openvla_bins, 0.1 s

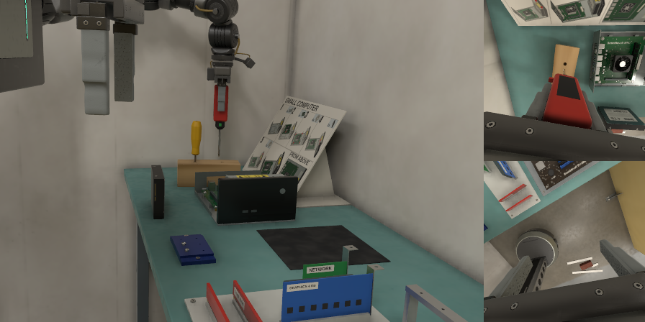R -131 -66 507, -4 98 22, 3 22 -98, 110. L -63 -165 1517, -5 98 21, 6 22 -97, 42. Base. Camera 411, 4 -98 -21

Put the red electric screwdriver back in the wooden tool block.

128 128 128 128 128 128 255 130 131 128 128 128 128 74 128 128 128
